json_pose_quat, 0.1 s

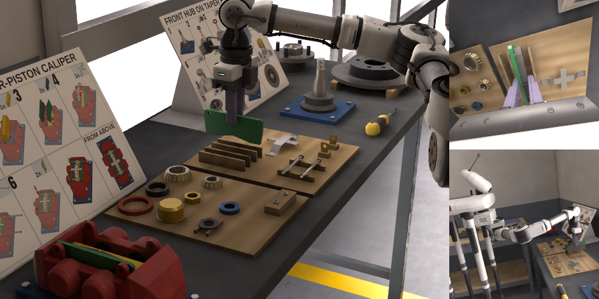R 777 -155 986, 1 1 -100, 8 -100 -1, 17. Base. Camera -45 1046 1536, 53 -75 -40, -82 -58 0
{"arm": {"position": [0.777, -0.155, 0.986], "rotation": [0.005, -0.999, -0.041, -0.003], "gripper": 0.017}, "base": [0.000, 0.000, 0.000]}

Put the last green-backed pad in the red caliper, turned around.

{"arm": {"position": [0.763, -0.102, 1.001], "rotation": [0.003, -0.999, 0.049, -0.002], "gripper": 0.000}}
